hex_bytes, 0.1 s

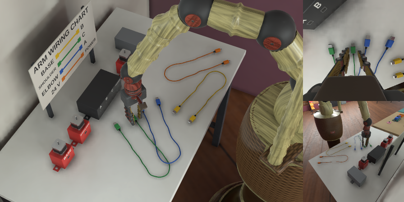R -88 1486 1037, 1 100 0, 85 0 53, 30. Base. Camera 2338, -1 80 60, 100 1 0

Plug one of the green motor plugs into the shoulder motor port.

80080E804800800800C61800800800
